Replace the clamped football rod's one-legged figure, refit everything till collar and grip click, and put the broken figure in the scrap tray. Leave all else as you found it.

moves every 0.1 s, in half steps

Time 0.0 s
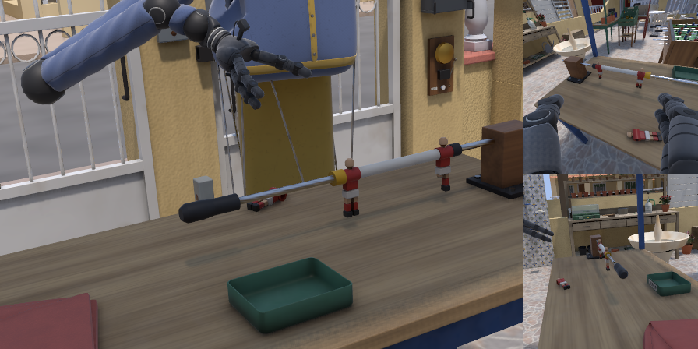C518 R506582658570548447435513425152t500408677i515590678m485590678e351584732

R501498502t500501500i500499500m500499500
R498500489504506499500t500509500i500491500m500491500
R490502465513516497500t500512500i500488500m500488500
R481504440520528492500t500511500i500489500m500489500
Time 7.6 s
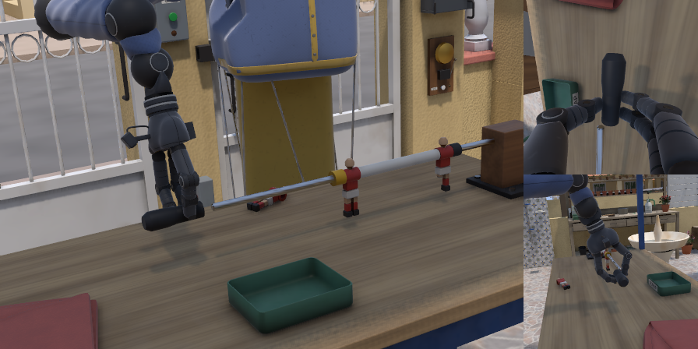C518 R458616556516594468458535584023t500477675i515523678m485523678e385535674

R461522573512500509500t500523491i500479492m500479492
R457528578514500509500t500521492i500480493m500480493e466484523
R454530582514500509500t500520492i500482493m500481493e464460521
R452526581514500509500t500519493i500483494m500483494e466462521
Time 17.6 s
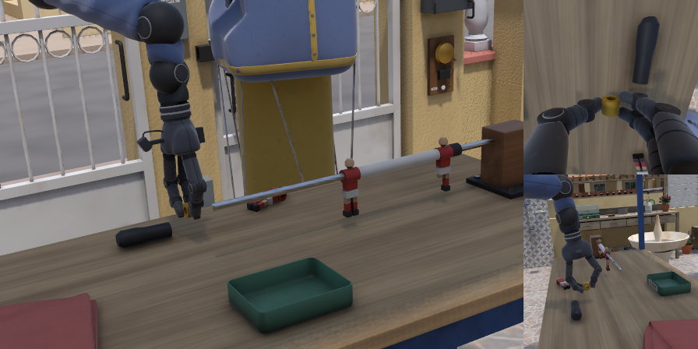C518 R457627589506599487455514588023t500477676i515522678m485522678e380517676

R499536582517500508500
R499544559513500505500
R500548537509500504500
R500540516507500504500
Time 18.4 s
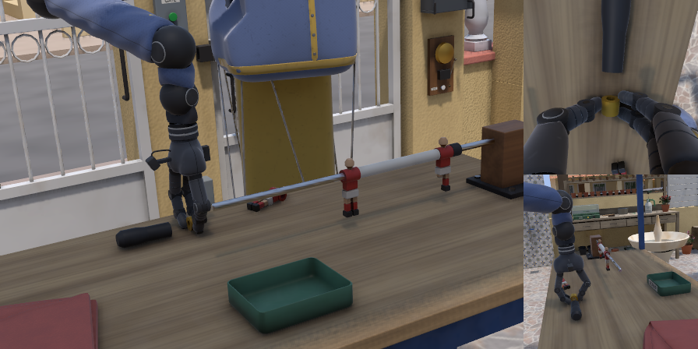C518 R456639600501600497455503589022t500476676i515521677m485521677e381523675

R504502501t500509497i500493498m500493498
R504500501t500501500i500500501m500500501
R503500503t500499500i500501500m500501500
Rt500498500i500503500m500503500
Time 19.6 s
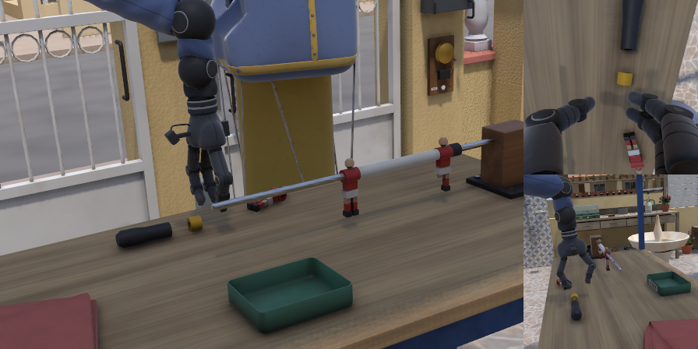C518 R470626599504600492455509589052t500462676i515537678m485537678e386509672

R600464492491500496500
R602462493491500494500
R602460493491500494500e549492474
R602460493491500496500e558488472
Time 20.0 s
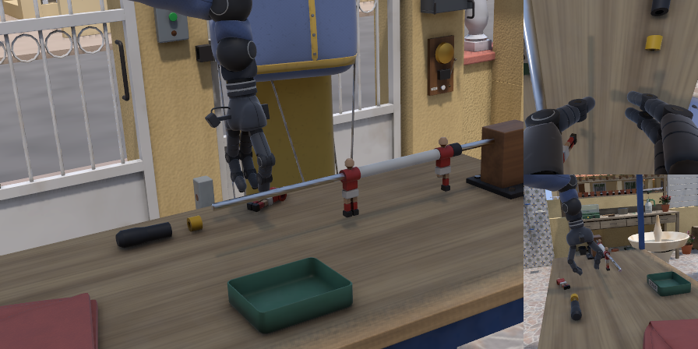C518 R493618597507599485456517588052t500462676i515537678m485536678e397507667

R602462493489500495500e557488474
R600464492489500493500
R599460490491500494500
R598462492491500496500
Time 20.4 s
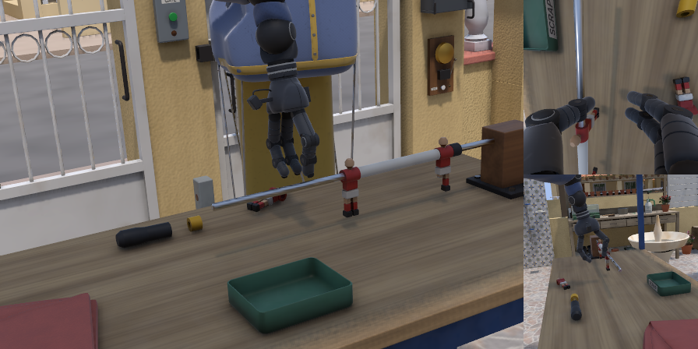C518 R515610594511597478457524587052t500462676i515537678m485536678e410503661

R596464492491500496500
R590472494491498496500
R578492493489500493500
R560516489489500493500
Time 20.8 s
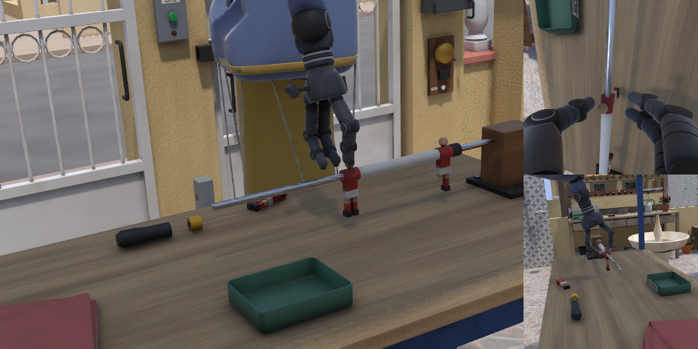C518 R532606592514595472457531585052t500462676i515537678m485536678e422503657

R535536490493500496500e516544491
R515542495495500497500
R506526499
R501506502
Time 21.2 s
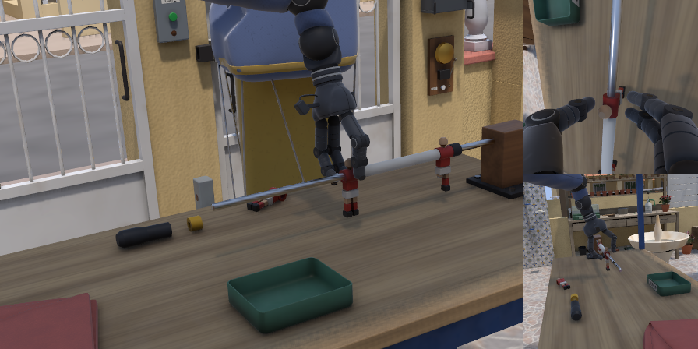C518 R537614590516594469458535584052t500462676i515537678m485536678e425510656

hold
hold
hold
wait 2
Rt500504500i500496500m500496500
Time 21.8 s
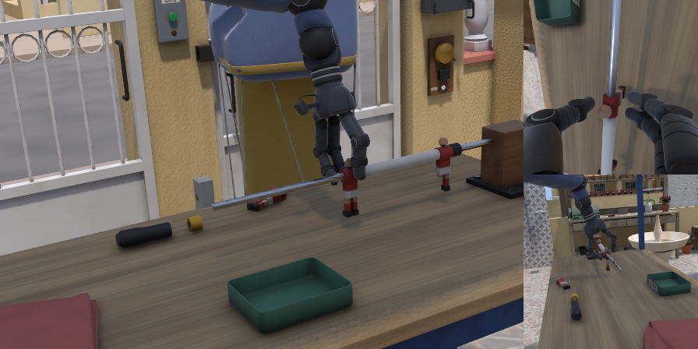C518 R537614590516594469458535584052t500462676i515537678m485536678e425510656

Rt500511500i500488500m500488500
Rt500511500m500488500
Rt500511500i500488500m500488500
Rt500511500i500488500m500488500
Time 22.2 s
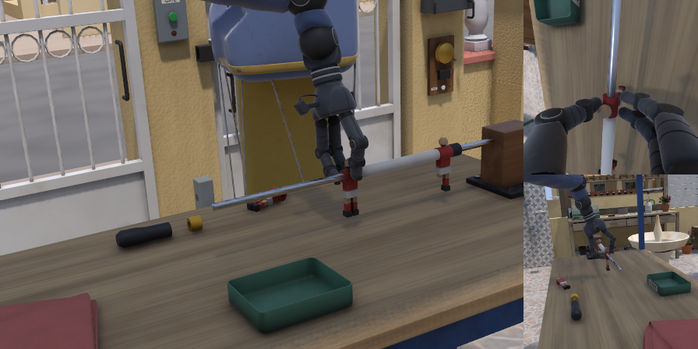C518 R537614590516594469458535584026t500475676i515524678m485523678e425510656

Rt500502499i500498499m500498499
Rt500508497i500495498m500494498
Rt500515494i500490496m500489495
R498496500t500518493i500486495m500486495
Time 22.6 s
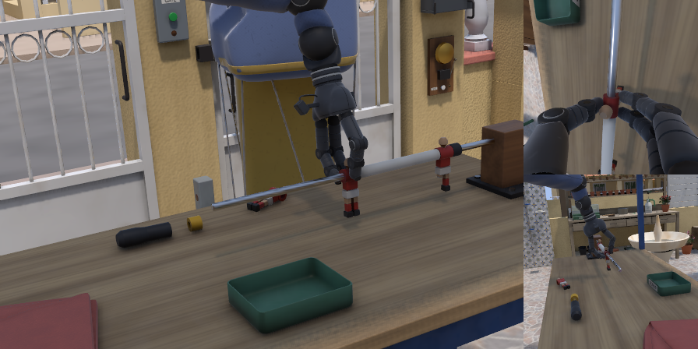C518 R536614590516594469458535584021t500478676i515522678m485522678e425510656

R478496491m500486495
R454496479t500517494i500485495m500485495
R428496465
R411498457i500486495
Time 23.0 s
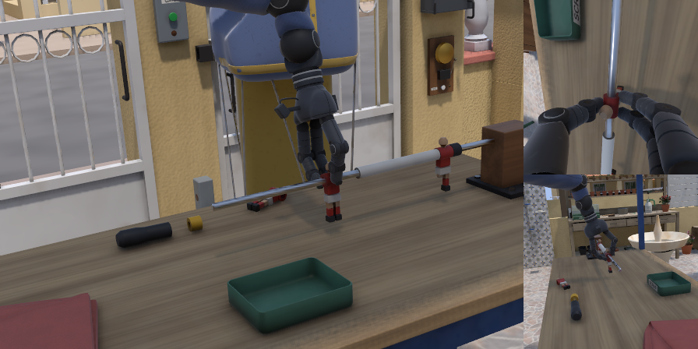C518 R524614584516594469458535584021t500478676i515521677m485521678e418510658

R406498454e444500520
R408496456
R408496454
R404496453
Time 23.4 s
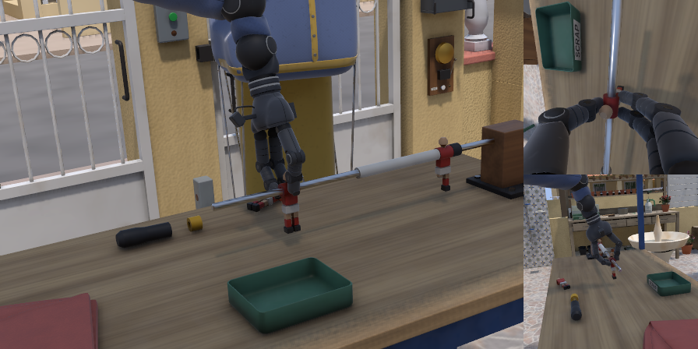C518 R506614574516594469458535584021t500478676i515521677m485521678e405510662

R406498454
R408496454
R406496454e468504515
R408496454e472500514
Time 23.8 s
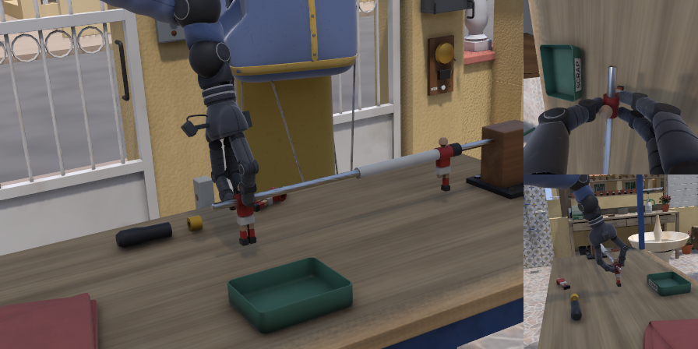C518 R482614562516594469458535584021t500478676i515521677m485521678e396510666

R408496456e476500513
R411496457
R426496464
R445496473
